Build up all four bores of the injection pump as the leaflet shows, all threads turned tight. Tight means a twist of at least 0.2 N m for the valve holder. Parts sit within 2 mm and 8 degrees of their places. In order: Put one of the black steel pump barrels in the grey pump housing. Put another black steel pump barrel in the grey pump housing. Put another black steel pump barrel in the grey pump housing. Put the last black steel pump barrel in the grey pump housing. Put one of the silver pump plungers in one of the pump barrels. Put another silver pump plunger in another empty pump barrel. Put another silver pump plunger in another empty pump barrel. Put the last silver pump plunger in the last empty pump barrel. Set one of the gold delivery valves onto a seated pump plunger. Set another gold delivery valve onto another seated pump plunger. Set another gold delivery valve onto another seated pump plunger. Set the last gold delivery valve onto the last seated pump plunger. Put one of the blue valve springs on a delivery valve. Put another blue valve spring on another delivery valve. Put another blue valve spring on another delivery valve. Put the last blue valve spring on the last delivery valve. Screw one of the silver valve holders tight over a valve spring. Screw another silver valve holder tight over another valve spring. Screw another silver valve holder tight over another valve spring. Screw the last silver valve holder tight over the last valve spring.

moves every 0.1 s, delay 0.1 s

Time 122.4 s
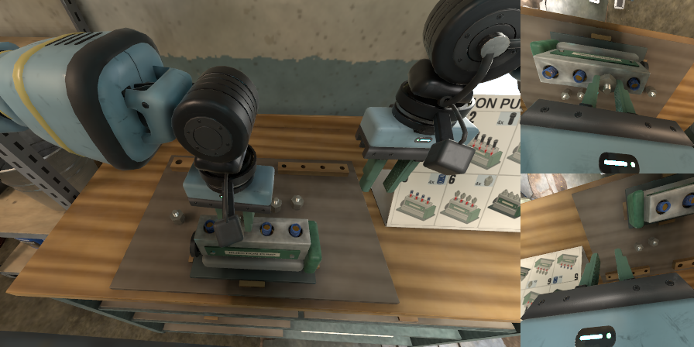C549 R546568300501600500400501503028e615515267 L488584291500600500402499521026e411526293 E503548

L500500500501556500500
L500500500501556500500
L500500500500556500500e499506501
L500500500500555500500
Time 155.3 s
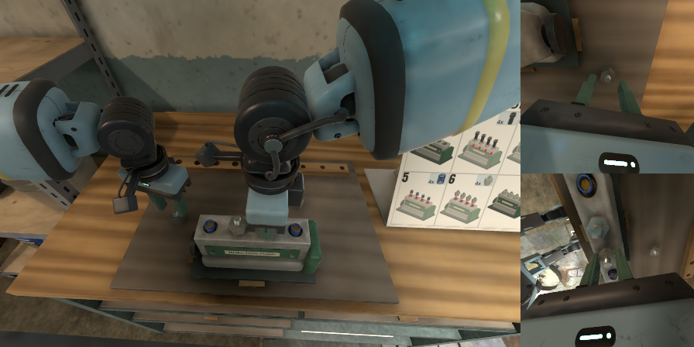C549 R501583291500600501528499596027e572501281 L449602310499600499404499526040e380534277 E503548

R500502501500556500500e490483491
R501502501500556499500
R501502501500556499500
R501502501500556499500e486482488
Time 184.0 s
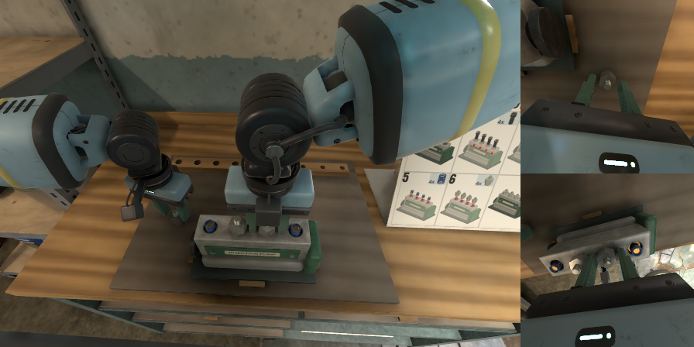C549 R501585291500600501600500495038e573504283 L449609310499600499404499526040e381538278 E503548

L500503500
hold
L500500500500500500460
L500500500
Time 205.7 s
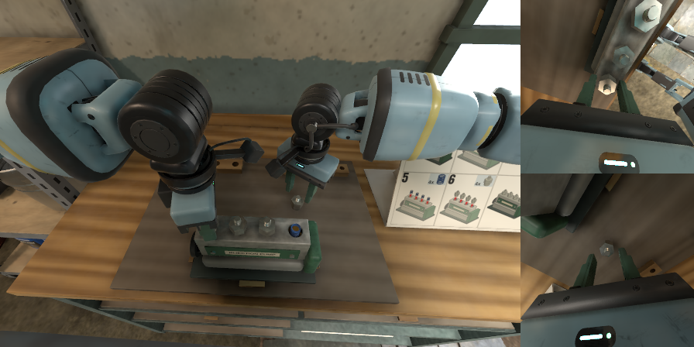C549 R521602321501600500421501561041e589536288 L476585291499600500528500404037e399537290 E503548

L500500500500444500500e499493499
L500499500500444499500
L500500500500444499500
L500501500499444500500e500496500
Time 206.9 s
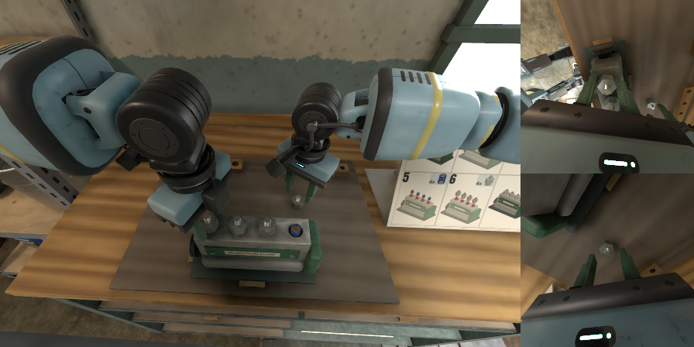C549 R521601321501600500421501561041e589536288 L476584291499600501534500594037e398529289 E503548

L500500500500445500500
L500499500499444500500
L500500500499444499500e501493498
L500500500500444500500
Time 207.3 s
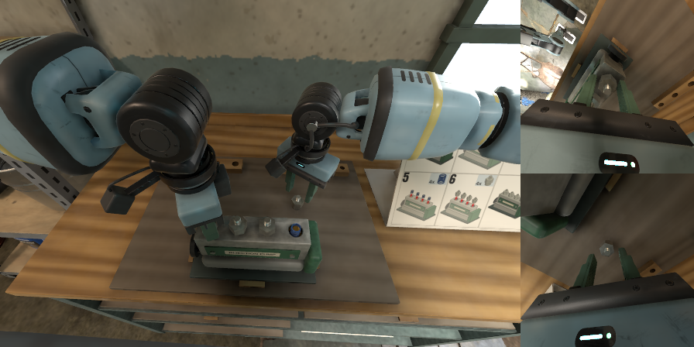C549 R521601321501600500421501561041e589536288 L476584291499600501453499588037e399526288 E503548

L500500500500444500500
L500500500499444500500e499492498
L500500500499444500500
L500500500500445500500
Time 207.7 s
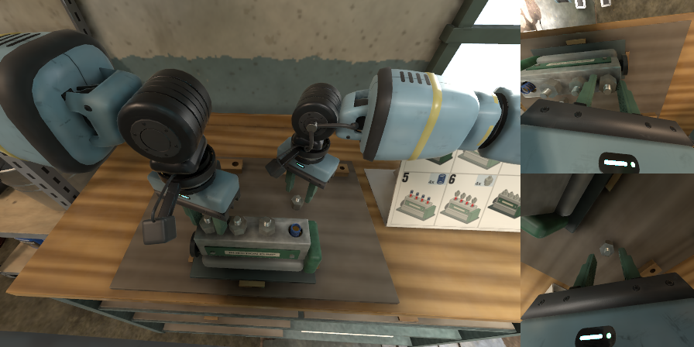C549 R521602321501600500421501561041e589536288 L476584291499600500403499524037e399523288 E503548

L500500500500446500500
L500500500500451500500e500492498
L500500500500459500500
L500500500500475500500
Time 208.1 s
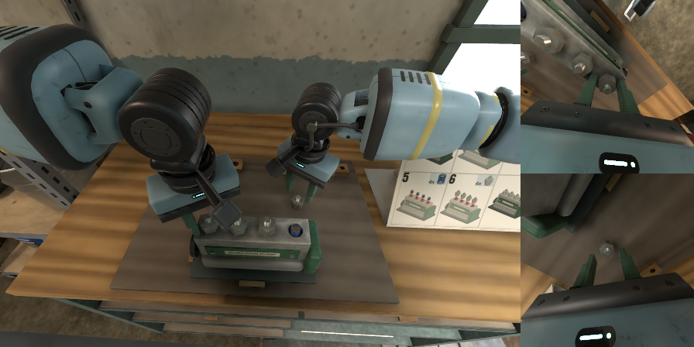C549 R521601321501600500421501561041e589536288 L476584291499600500415500448037e399520287 E503548

hold
hold
L500500500500500500462
hold
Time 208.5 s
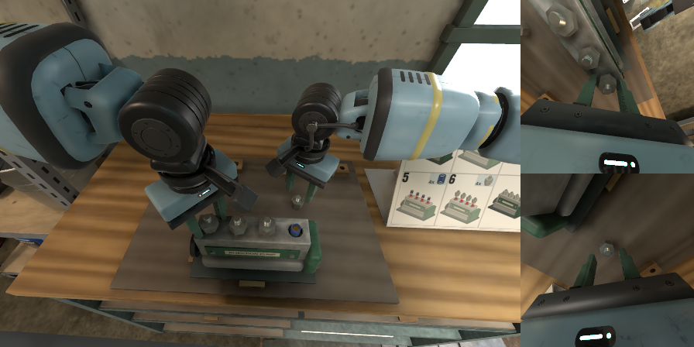C549 R521602321501600500421501561041e589536288 L476584291499600500428500431037e399519287 E503548

hold
hold
L500500500500504500500
L500500500500524500500
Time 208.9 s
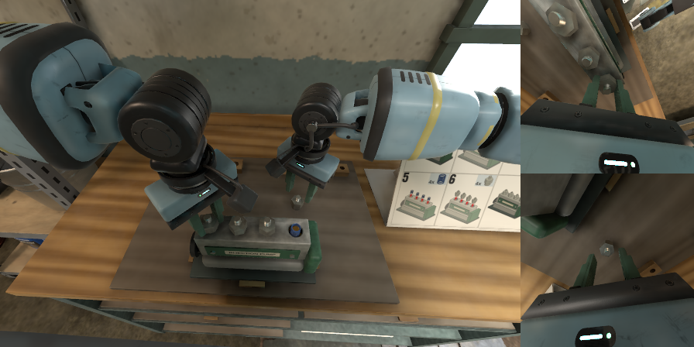C549 R521602321501600500421501561041e589536288 L476584291499600500428500431026e399519287 E503548

L500500500500544500500e500504501
L500500500500554500500
L500500500501556500500
L500500500501555500500e499509502
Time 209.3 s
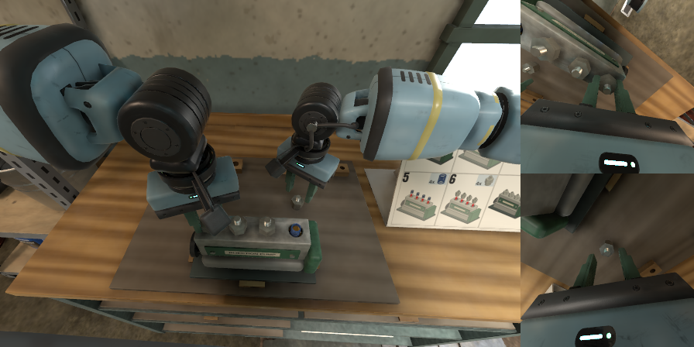C549 R521601321501600500421501561041e589536288 L476584291499600500401499489026e399522287 E503548

L500500500500555500500
L500500500500556500500e499505501
L500500500500556500500
L500500500501556500500
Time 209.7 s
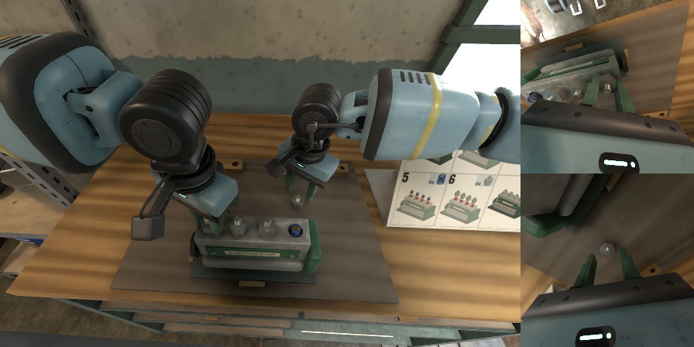C549 R521602321501600500421501561041e589536288 L476584291499600500418499557026e399525288 E503548

L500500500501556500500e499506501
L500500500500556500500
L500500500500556500500
L500500500501556500500e500506501
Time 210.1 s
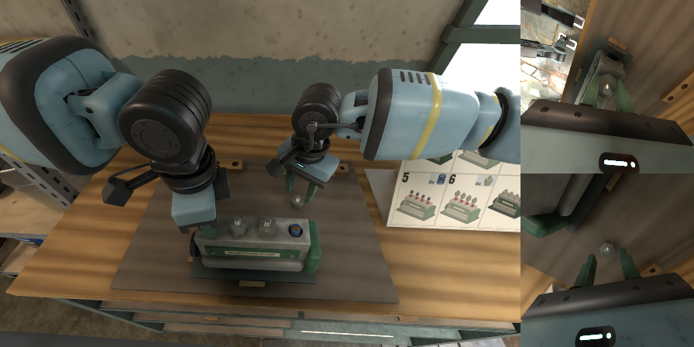C549 R521602321501600500421501561041e589536288 L476585291499600500488500599026e399528289 E503548

L500500500501556500500
L500500500501556500500e498503500
L500500500501556500500
L500500500501556500500
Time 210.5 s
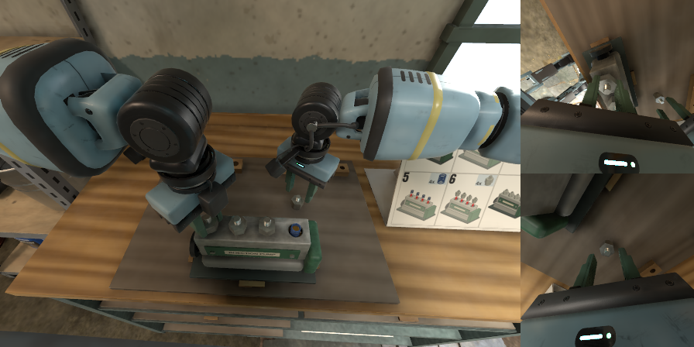C549 R521602322501600501421500561041e589536288 L476585291499600500573501568026e398532289 E503548

L500500500501556500500
L500500500501556500500e499505501
L500500500501556500500
L500500500501555500500e498503500
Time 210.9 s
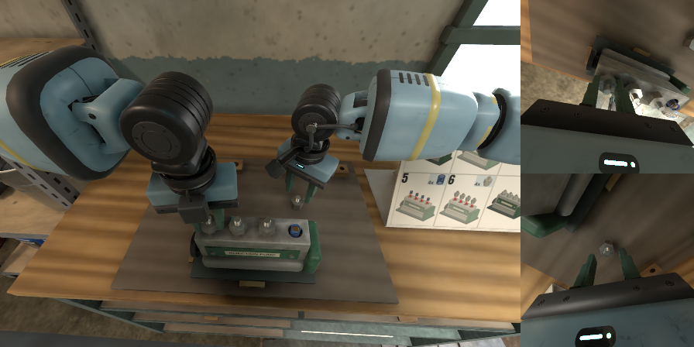C549 R521601321501600501421501561041e589536288 L476584291499600500600501502026e399533289 E503548

L500500500501556500500
L500500500500556500500
L500500500500555500500
L500500500500549500500e500501500
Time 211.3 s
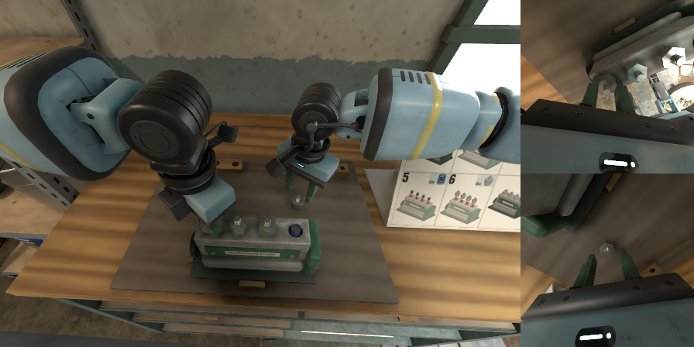C549 R521602321501600500421501561041e589536288 L476585291499600500568501427026e399535290 E503548

L500500500500541500511
L500500500500524500500
L500500500500509500500
hold
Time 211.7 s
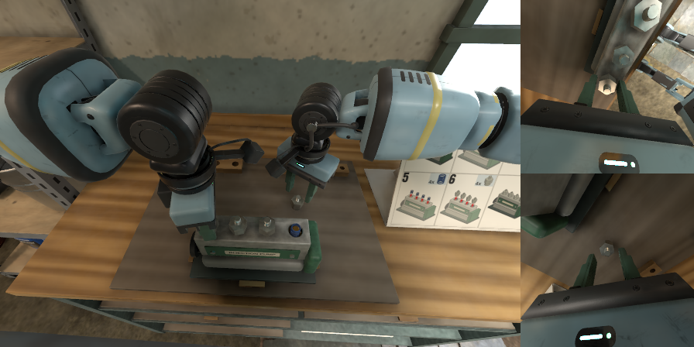C549 R521602321501600500421501561041e589536288 L476585291499600500516500401037e399536290 E503548

hold
hold
L500500500500476500500
L500500500500453500500
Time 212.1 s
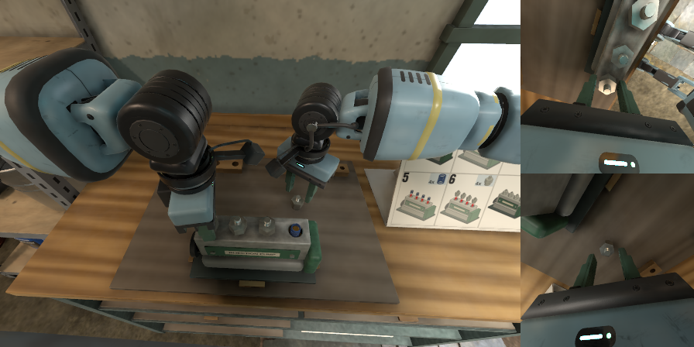C549 R521602321501600500421501561041e589536288 L476585291499600500529500404037e399536290 E503548

L500500500500445500500e498493499
L500500500500445500500
L500499500500445500500
L500500500500444500500
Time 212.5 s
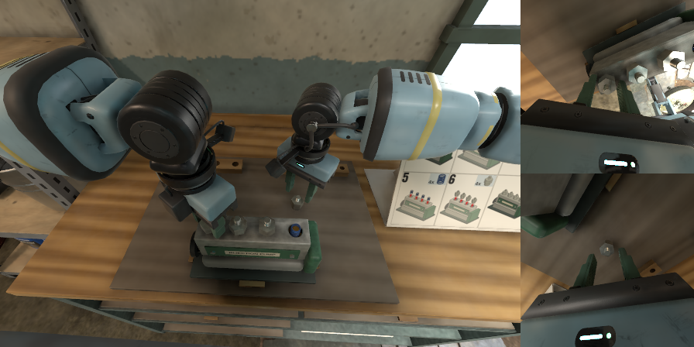C549 R521602321501600500421501561041e589536288 L476585291499600501585501447037e398535290 E503548

L500500500500444500500e498493499
L500500500500444499500
L500500500500444499500
L500500500499444500500e499493499
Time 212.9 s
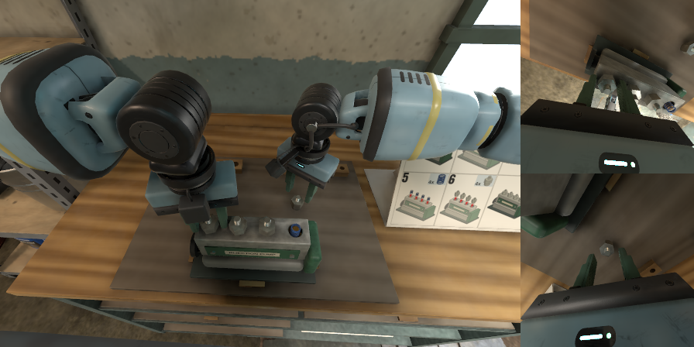C549 R521602321501600500421501561041e589536288 L476585291500600501593500538037e398533289 E503548

L500500500499444500500
L500500500500444500500
L500500500500445500500e499493499
L500500500500445500500
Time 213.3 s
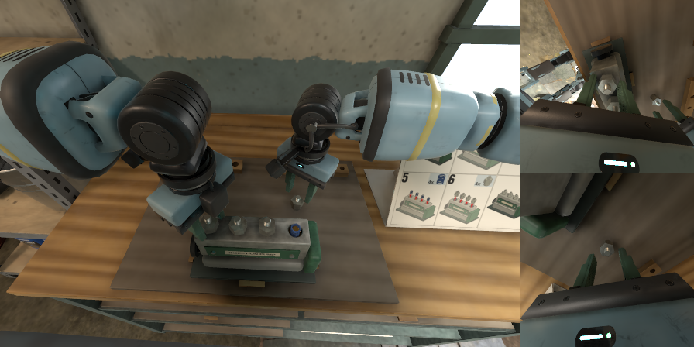C549 R521602321501600500421501561041e589536288 L476585291500600501534499594037e398529289 E503548

L500500500499444500500
L500500500499444500500e500494500
L500500500500444500500
L500499500500444500500
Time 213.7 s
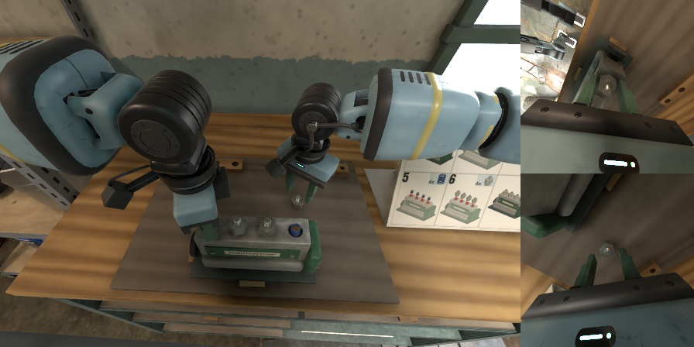C549 R521602321501600500421501561041e589536288 L476585291499600500463499593037e398527288 E503548

L500500500500445499500e500493498
L500500500500444499500
L500500500499444500500e500491498
L500501500499444500500
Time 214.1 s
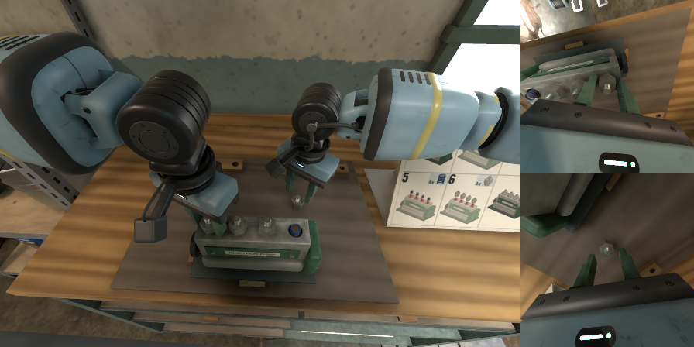C549 R521602321501600500421501561041e589536288 L476585291500600500403499524037e399523288 E503548

L500500500500445500500
L500499500500446500500e501491498
L500500500500450500500
L501500500500458500500
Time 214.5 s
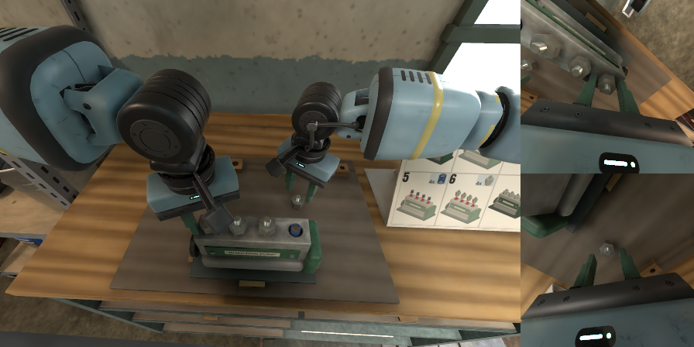C549 R521601321501600501421501561041e589536288 L476584291499600501411500455037e399521287 E503548

L500501500499476500500
L500499500500492499500
hold
L500500500500500500462
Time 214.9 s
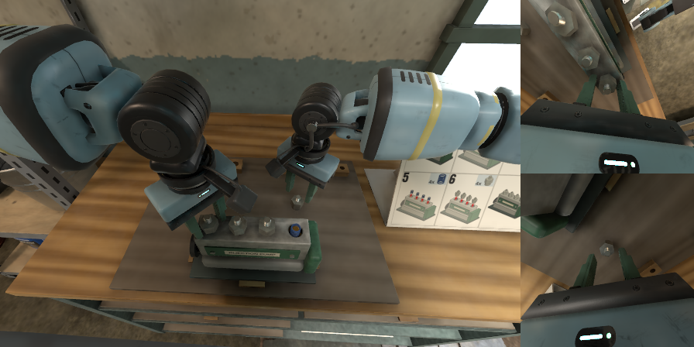C549 R521602321501600500421501561041e589536288 L476584291500600501428500430037e399520287 E503548

hold
hold
hold
L500500500500504500500
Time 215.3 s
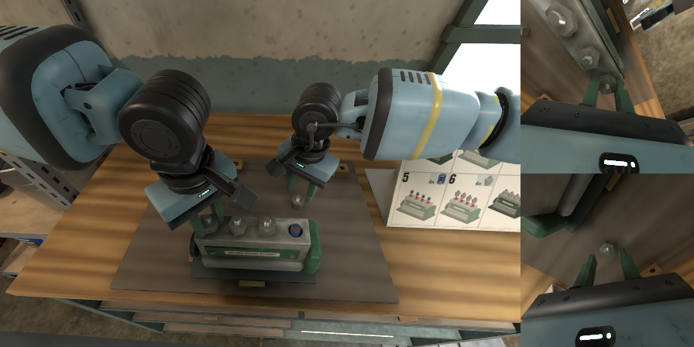C549 R521601321501600500421501561041e589536288 L476585291500600500428500430026e399520287 E503548

L500500500500524500500
L500500500500544500500e500504501
L500500500501554500500
L500500500501556500500
